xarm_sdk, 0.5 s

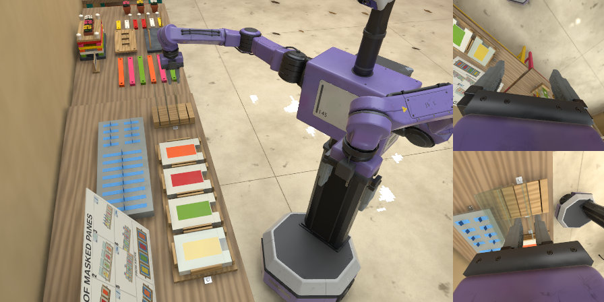R 262 -724 177, -2 1 -100, -84 54 2, 26. L 528 221 424, 0 0 -100, 0 100 0, 94. Base. Camera 1121 405 1054, -54 -50 -68, -70 72 2
right.set_servo_cartesian([262.0, -724.1, 176.6, 178.8, -0.1, -122.7])
right.set_gripper_position(239)
left.set_servo_cartesian([527.6, 221.3, 423.5, -180.0, 0.0, -180.0])
left.set_gripper_position(850)
base.move(0.0, 0.0, 0.0)

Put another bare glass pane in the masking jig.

right.set_servo_cartesian([261.2, -724.6, 143.2, 178.8, -0.1, -122.7])
left.set_servo_cartesian([527.7, 221.3, 423.4, -180.0, 0.0, -179.9])
